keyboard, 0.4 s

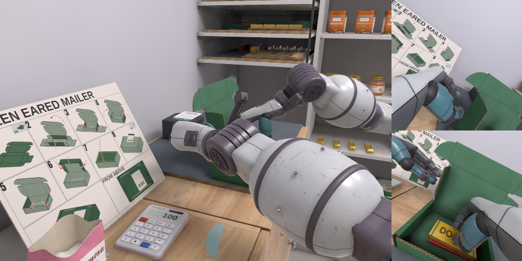R 159 360 893, -12 99 -9, -88 -7 47, 14, tips 22 45 151, 30 80 154, 6 77 152. L 12 280 798, 22 38 90, 97 1 -24, 26, tips 21 -35 153, 30 -81 154, 5 -81 155. Base. Camera 422, 0 31 95, 100 -1 0

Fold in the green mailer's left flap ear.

R> z10 L> a44 r39 w10 e8 x1 index 1 1 0 middle 0 1 1
